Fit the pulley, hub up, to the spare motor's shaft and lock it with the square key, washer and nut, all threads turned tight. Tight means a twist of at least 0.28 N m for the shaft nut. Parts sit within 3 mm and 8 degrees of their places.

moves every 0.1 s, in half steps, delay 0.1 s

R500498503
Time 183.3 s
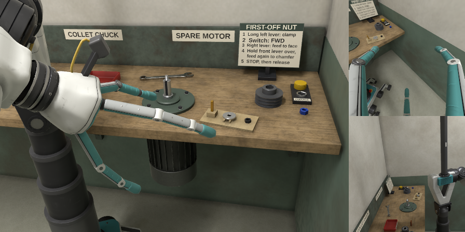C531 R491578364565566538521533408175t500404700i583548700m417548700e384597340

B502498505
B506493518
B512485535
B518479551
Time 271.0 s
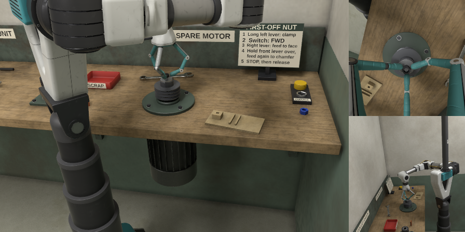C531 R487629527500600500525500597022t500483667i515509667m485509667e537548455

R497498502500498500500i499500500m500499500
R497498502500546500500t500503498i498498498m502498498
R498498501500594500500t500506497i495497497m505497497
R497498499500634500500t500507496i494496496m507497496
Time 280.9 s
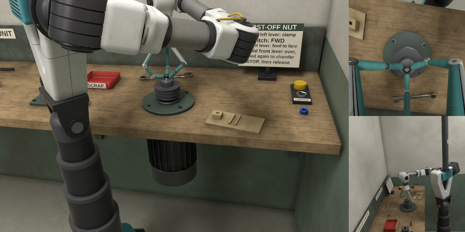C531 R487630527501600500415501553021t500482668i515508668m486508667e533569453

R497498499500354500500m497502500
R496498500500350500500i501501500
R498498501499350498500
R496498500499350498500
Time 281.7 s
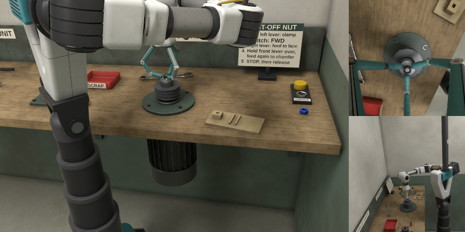C531 R487630527501600501458501409026t500480668i517510668m483510667e536559453

R497498499500350500500
R497498499500350500500
R498498501500350500500
R498498501500348500500
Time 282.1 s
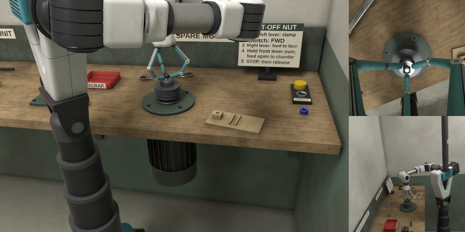C531 R487630527500600501543501410026t500480668i517510668m483510667e537555453

R497498502500348500500
R496498500499348498500
R496498500499350498500
R498498501500350500500
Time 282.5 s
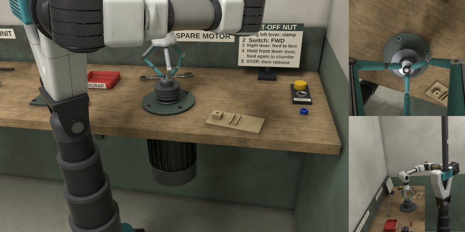C531 R487630527500600501597500476026t500480668i517510668m483510667e537552454

R498500501500350500500
R498498501500350500500
R497498499500348500500
R496498500500348500500
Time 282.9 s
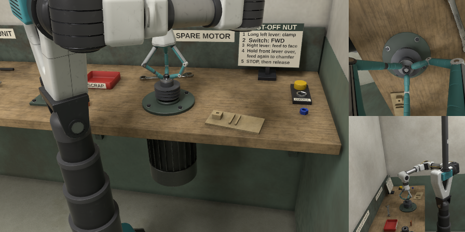C531 R487630527500600500581500558026t500480668i517510668m483510667e537549454

R498498501500356500500t500503500i498499500m502499501
R498498501500396500500t500505500i496497500m504498501
R498498501499442498500t500505500i496497500m504497500
R496498500499476498500t500505500i496497500m505497500
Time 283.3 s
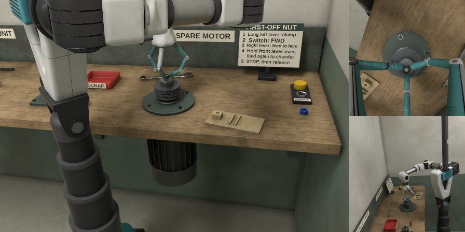C531 R487630527499600500517500599018t500484668i513507668m486508668e537547455

R498498501500498500500t500502499i499500499m501499499
R498498501500544500500t500504497i496498497m503498497
R498500501500596500500t500506495i494496495m506496495
R498498501500634500500i493496496
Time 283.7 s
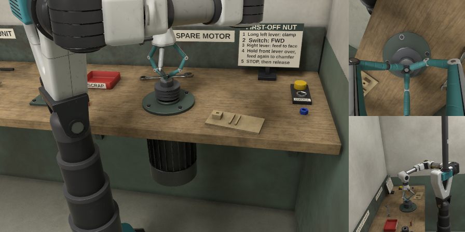C531 R487630527500600500534500594015t500486667i512506667m488507666e537548455

R497498502500648500500
R497498502500652500500i494497497m505497498
R497498502500652500500
R497498502500654500500
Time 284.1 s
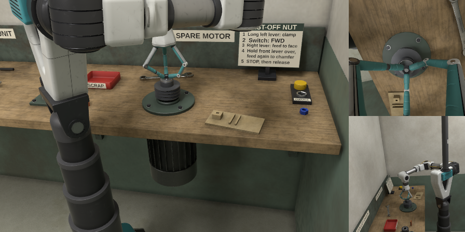C531 R487630527500600500594500535015t500486667i511506666m488507666e537550454

R497496502500654500500
R497496502500654500500e500524493
R497498502500652500500
R497498502500652500500
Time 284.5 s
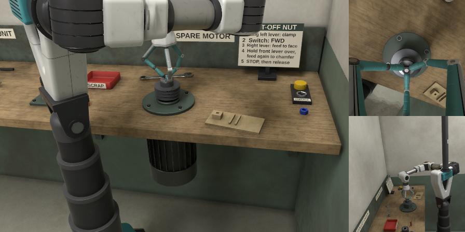C531 R487630527500600501591501459015t500486666i511507666m488507667e537552454

R497498502500652500500
R497498502500654500500
R497498502500654500500
R497498502500654500500t500504498i495496497m506496496
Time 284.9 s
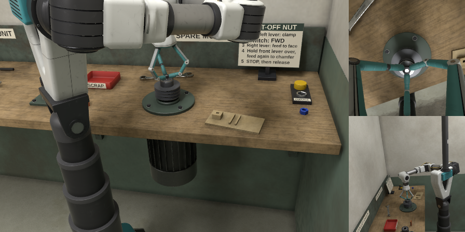C531 R487630527500600501526501403015t500486666i512507667m488507667e537556453

R497498502500652500500
R497498502500652500500
R497498502500652500500
R497498502500654500500
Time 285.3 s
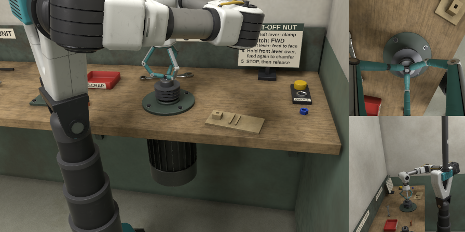C531 R487630527500600501442501419015t500486666i512507667m488507666e536559453

R497496502500654500500
R497498502498654501500
R498498501498652501500
R498498501498652501500
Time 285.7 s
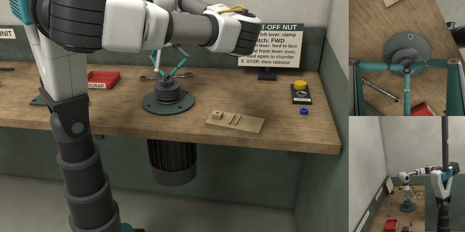C531 R487630527500600501400500494015t500486666i513506667m489507666e535564453

R498498501500644500500
R498496501499604498500
R498496501499556498500i493497496m505496497
hold
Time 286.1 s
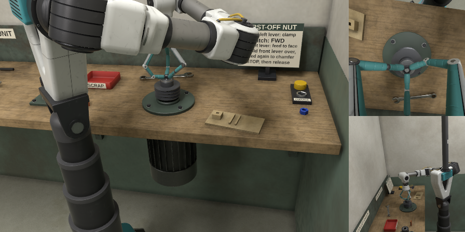C531 R487630527500600500423500564015t500486666i513506667m489507666e533569452

R498496501500504500500
hold
hold
R498498501500498500500t500502499i496498498m503498499
R498498501500496500500t500499500i500499500m501500500
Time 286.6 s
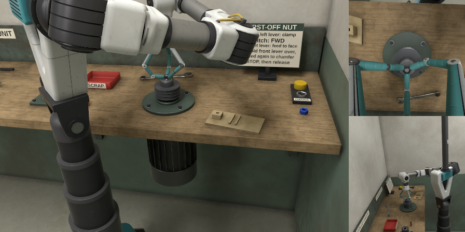C531 R487630527501600500426501567015t500486666i513507667m489507666e533569453

R498498501500494500500i501500500m499500500
R498498501500486500500t500499500i501501500m498501500
R498498501500448500500t500498500i502501500m498501500
R496498500500402500500t500497500i502501500m497502500
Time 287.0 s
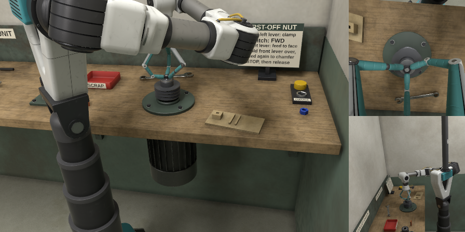C531 R487630527500600500422500563019t500484667i514508667m487508667e533569453

R496498500499366498500i502501500
R497498499499352498500i502501500m498501500
R497498499500350500500t500499500i501501500m498501500
R497498499500348500500
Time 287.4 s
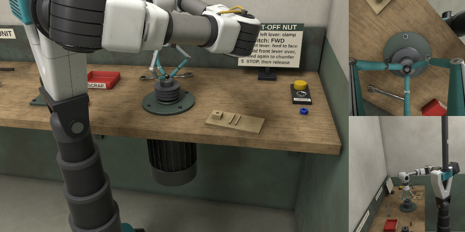C531 R487630527501600500400501494025t500481667i517509667m484510667e534565453

R497500499500348500500t500499501i500501500m499500501
R498498501499348498500
R497498502499348498500
R497498502500348500500
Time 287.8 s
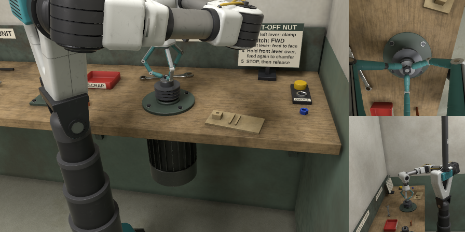C531 R487630527501600501441501419027t500480668i517510667m483510668e536560453

R496500500500348500500
R497498499500348500500
R497498499500348500500
R497498499500348500500
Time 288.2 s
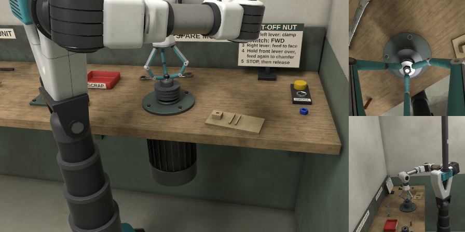C531 R487630527500600501525501403027t500480668i517510667m483510668e536556453

R498498501500348500500
R498498501500348500500
R498498501500348500500
R497498502500348500500
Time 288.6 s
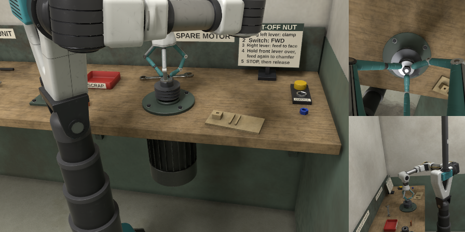C531 R487630527499600501590501457027t500480668i517510667m483510668e537553454

R498498501500348500500
R497498499500348500500
R497498499500348500500
R496498500500348500500
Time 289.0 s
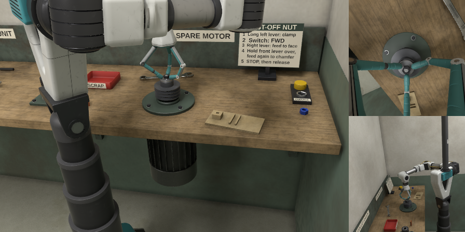C531 R487630527499600500591501543027t500480668i517510667m483510668e537550454

R497500502502348499500
R497498502502356499500t500503500i498499500m503498500
R498498501499394498500t500505500i496497500m505497500
R497498499499440498500t500505500
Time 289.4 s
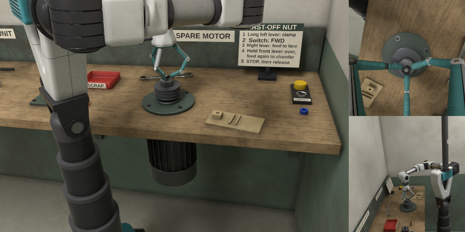C531 R487630527499600500527500596023t500482668i516509667m485509668e537548455

R497498499499476498500t500505500i496498500m504497500
R498498501500500500500t500502499i499500499m501499499
R498498501500546500500t500503497i497498498m504498497
R498500501500596500500t500506495i494496496m507496495
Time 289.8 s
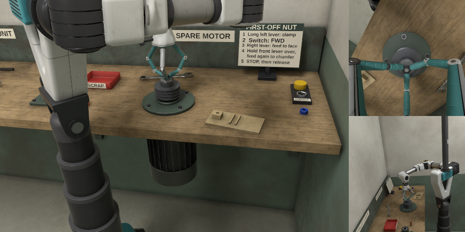C531 R487630527500600500512500599017t500485668i513507667m488507668e537547455

R498500501500634500500m507496496
R498498501500648500500t500504498i496499498m504497498
R497498502500652500500t500504498i495498498
R497498502500654500500t500505497m505496497
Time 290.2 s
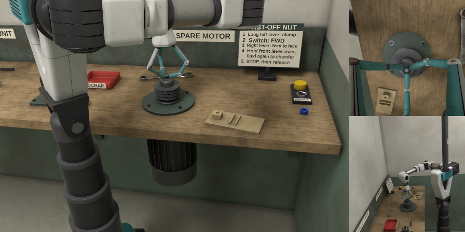C531 R487630527500600500575500566015t500485667i512506666m489507667e537549454

R497498502500654500500t500506497i494497497m506496496
R496498500500654500500
R497498502500654500500
R497498502500656500500
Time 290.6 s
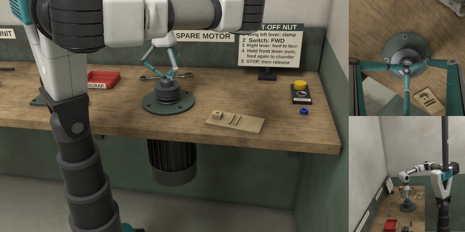C531 R487630527500600500596501472015t500486667i511507666m488507667e537552454

R497498502500656500500
R497498502500654500500
R497498502500654500500e497526495
R497498502500654500500
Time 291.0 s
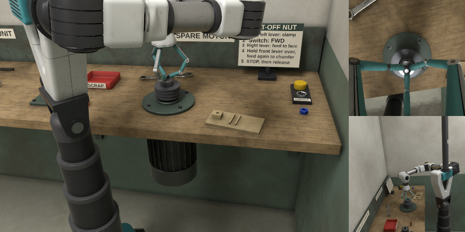C531 R487630527500600501548501412015t500486667i511507666m488508667e537554453

R497498502500654500500
R497498502500654500500
R497498502500654500500
R497498502500654500500
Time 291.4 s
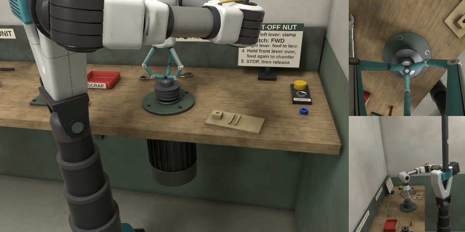C531 R487630527500600501462501407015t500486667i512507666m488508667e536558453

R497498502499654498500
R497498502500654500500
R497498502500654500500
R498498501500654500500
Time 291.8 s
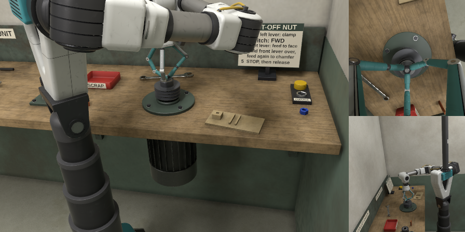C531 R487631527501600501404501471015t500486667i512507666m489507666e535562453

R498498501498654501500
R498498501498646501500
R498498501500606500500
Rt500504498m505494497
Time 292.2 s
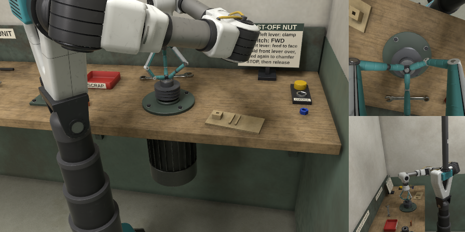C531 R487631527500600500416500555015t500486667i512507667m489507666e533568453

Rt500503498i494498497m504495497
Rt500504498i493497497m505495497
hold
hold
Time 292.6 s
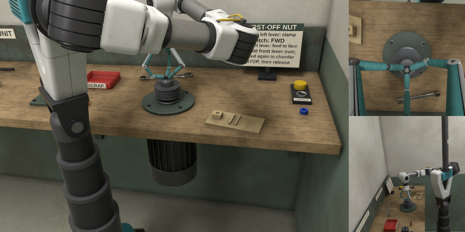C531 R487631527501600500425500567015t500486667i512507666m489507667e533569452

Rt500503499i497499499m503498499
R498496501500496500500t500500499i500500501m501500500
Rt500499500i501500500m499500500
R498498501500486500500t500498500i501501500m498500500
R498498501500450500500t500498500i502501499m498501499
R497498499500406500500t500497500m497502500
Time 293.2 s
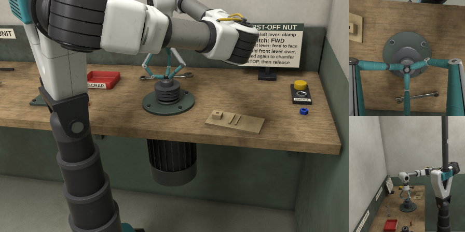C531 R487630527500600500422500563019t500484667i514508667m487507667e533569452

R497498499499372498500i502501500
R496500500499360498500m498501500
R496500500499356498500i501501500
R497498502500356500500m499501500
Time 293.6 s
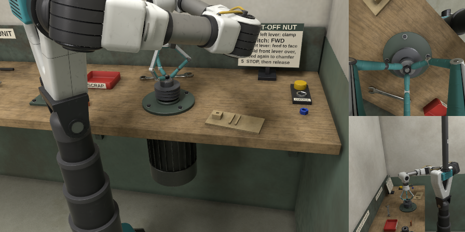C531 R487630527501600500400501498024t500481667i516509667m484509667e534565453

R497498499500354500500t500499500
R498498501500356500500
R497498499499356498500i501500501m499500501
R498498501499356498500
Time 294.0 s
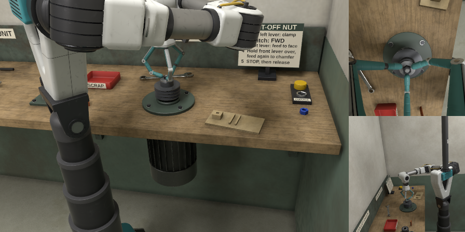C531 R487630527500600501435501424026t500480667i517510667m484510667e536560453

R497498499499354498500
R497498499500354500500
R497498499500354500500
R498498501500356500500
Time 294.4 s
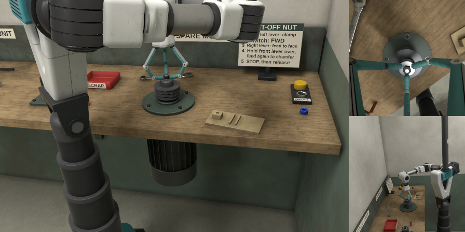C531 R487630527500600501513501401027t500480667i517509668m483510668e536556453

R497498502500356500500
R497498502500356500500
R496500500500354500500
R498498501500354500500
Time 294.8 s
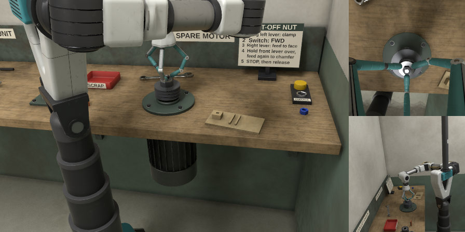C531 R487630527500600501582501443027t500480667i517509668m483510668e537553454

R498498501500356500500
R498498501499364498500t500502501i497499500m503498500
R497498499499400498500t500504501i495498500m505497500
R496498500500442500500t500505500i495498500
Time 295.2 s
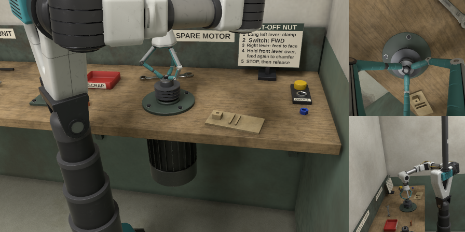C531 R487630527500600500598500521023t500481668i516509668m485509668e537550454

R497498499500476500500t500506500i496497500m504498500
R498498501500498500500t500501499i499499499m502499499
R498498501500544500500t500503497i497498497m505497497
R498500501500592500500t500504496i495498496m506497496
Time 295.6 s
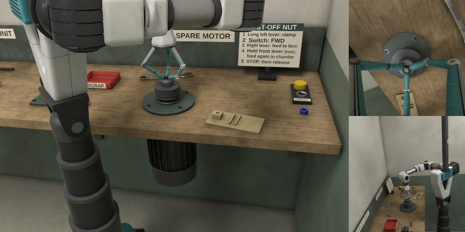C531 R487630527500600500593500536016t500485668i512507668m487507668e537550454

R496498500500628500500t500505498i495498498
R496498500500642500500m505496497
R497498502500646500500t500505498i495498498m506496497
R497498502500648500500t500505497i494497497m507495496
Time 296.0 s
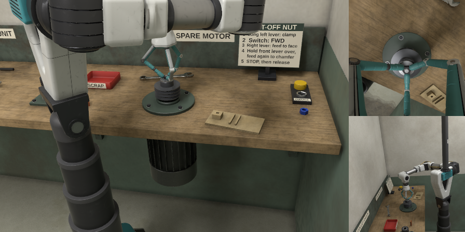C531 R487630527500600501594501467015t500486667i512507667m488508667e537551454

R497498502500648500500t500506497i493496497m508494496
R497498502500648500500
R497498502500648500500e496526498
R497498502500648500500t500505497i493496496
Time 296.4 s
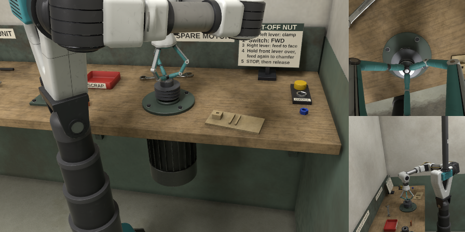C531 R487631527500600501537501407014t500487667i511507667m488508667e537554453

R497498502500648500500
R497498502500646500500
R497498502500646500500
R497498502500646500500
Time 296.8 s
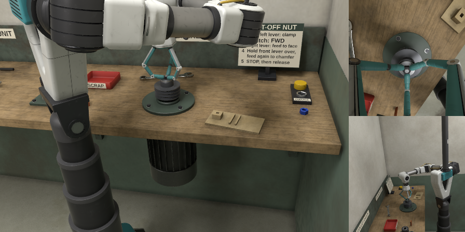C531 R487631527500600501455501411014t500486667i511507667m488508668e536558453

R497498502500648500500
R498498504499648498500
R498498504498648501500
R498498504500648500500
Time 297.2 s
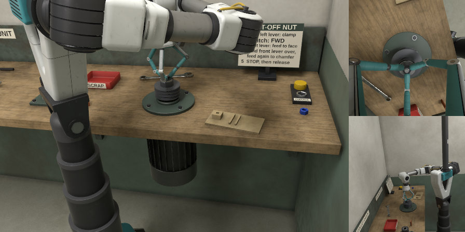C531 R487631527501600500401501486014t500486667i512507667m489507667e535564453

R498498501500648500500
R498498501500640500500
R498498501498600501500
R498498501500554500500
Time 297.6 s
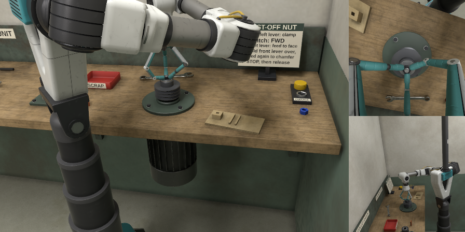C531 R487631527500600500417500555014t500486667i512507667m489507667e534567452

Rt500505498i493498497m506495496
R498498501499504498500t500503499i494499498m504496497
Rt500504498i493498497m505495496
Ri494498498m505496497
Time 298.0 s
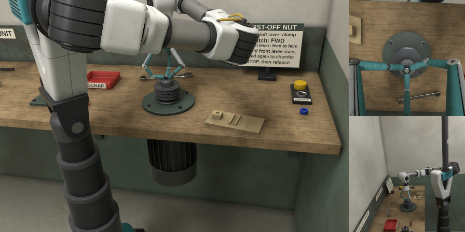C531 R487631527500600500426500567015t500486667i512507667m489507668e533569452

Rt500502499i497499499m502498498
R498498501500496500500t500501500i500499500m500500501
Rt500499500i501500500m499500500
R498498501500494500500t500498500i501501500m499501500
R498498501500472500500t500498500i501501500m498501500
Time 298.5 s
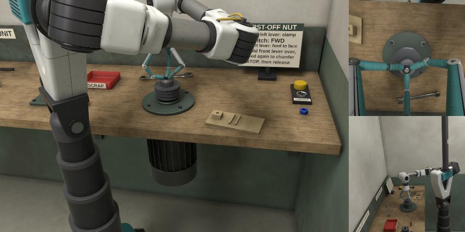C531 R487631527501600500425500566017t500485668i513507668m488507668e533569453

R498498501500430500500t500497500i502502500m497502500
R498498501500394500500t500497500i504502500m497502500
R497498499499372498500i503502500m497502500
R496498500499366498500
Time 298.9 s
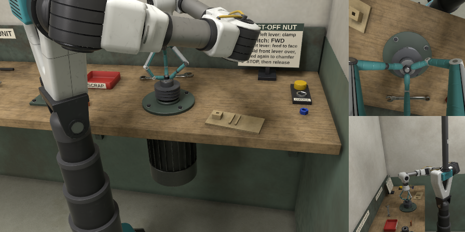C531 R487631527500600500405500531025t500481668i517510668m484510668e534565453

R496498500499364498500
R496500500500364500500
R497498499500364500500
R497498499500364500500
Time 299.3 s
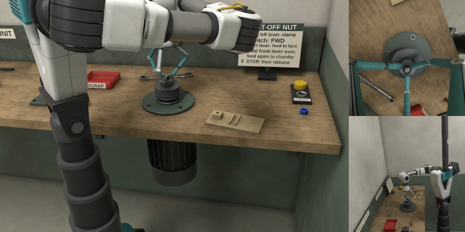C531 R487631527501600500407501464027t500480668i517510668m483510668e535562453

R497498499500364500500
R497498502500364500500
R498500501499366498500
R498498501499366498500
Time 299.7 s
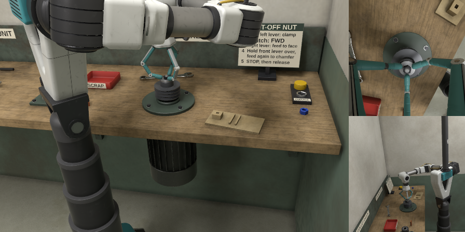C531 R487631527500600501460501408027t500480668i517510668m483511668e536558453

R498498501500364500500
R497498499500364500500
R498498501500364500500
R496498500500386500500t500505500i496497500m505497500
